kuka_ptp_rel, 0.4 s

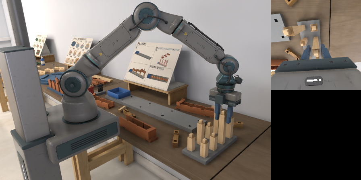R joints 41 46 -9 82 8 52 -52, 467 -437 130, 0 0 -100, -1 -100 0, 38. Torso joints 576. Base. Camera -329 -837 548, 61 73 -32, 75 -66 -5

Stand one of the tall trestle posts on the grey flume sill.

PTP_REL {A1 -0.04, A2 0.03, A3 -0.12, A4 -0.10, A5 0.11, A6 0.13, A7 0.41}
GRIP(9.7)
